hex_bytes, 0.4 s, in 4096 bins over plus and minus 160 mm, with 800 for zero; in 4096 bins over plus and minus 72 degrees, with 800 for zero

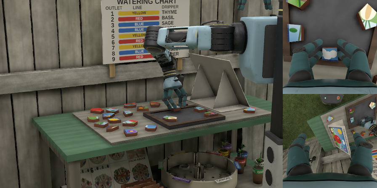R 512 41 1861, 0 100 0, -99 0 -12, 112, tips 19 -66 131, 19 66 131, -19 66 131, -19 -66 131. L 161 487 1816, 21 93 -31, -84 0 -54, 35, tips 19 26 131, 19 -26 131, -19 -27 131, -19 27 131. Base. Camera 545, 0 23 97, 100 1 0

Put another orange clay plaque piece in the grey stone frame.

8008008008008008000008008008008008008008008008008008008007DC7FC83D80080080087180087E7FF8007847FF80077481A80087F81A800800800
